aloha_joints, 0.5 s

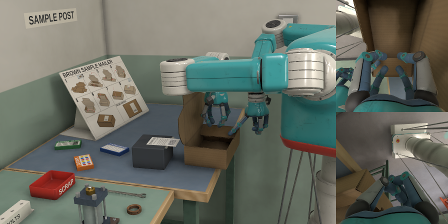R joints 91 32 -97 119 -94 65 152, 294 -58 48, -7 2 -100, -67 74 6, 0, tips 0 25 80, -13 0 93, 0 -1 108, -100 0 105. L joints 81 32 -74 102 -96 88 148, 401 53 108, 1 0 -100, 47 88 1, 32, tips 0 24 121, 23 0 120, 0 -21 120, -21 0 120. Torso joints 479. Base. Camera -244 1159 554, 58 -75 -30, -80 -60 -4
[1.415, 0.552, -1.290, 1.787, -1.677, 1.538, 2.583, 0.25, 0.000, 0.024, 0.121, 0.023, 0.000, 0.120, 0.000, -0.021, 0.120, -0.021, 0.000, 0.120, 1.583, 0.557, -1.691, 2.076, -1.645, 1.137, 2.654, 0.00, 0.000, 0.025, 0.080, -0.013, 0.000, 0.093, 0.000, -0.001, 0.108, -0.100, 0.000, 0.105, 0.479, 0.000, 0.000, 0.000]

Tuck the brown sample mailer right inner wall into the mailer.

[1.492, 0.193, -1.369, 1.312, -1.691, 1.573, 2.480, 0.36, 0.000, 0.030, 0.123, 0.030, 0.000, 0.123, 0.000, -0.029, 0.123, -0.030, 0.000, 0.123, 1.583, 0.553, -1.691, 2.070, -1.640, 1.139, 2.650, 0.00, 0.000, 0.023, 0.085, -0.018, 0.000, 0.082, 0.000, -0.012, 0.096, -0.100, 0.000, 0.105, 0.479, 0.000, 0.000, 0.000]
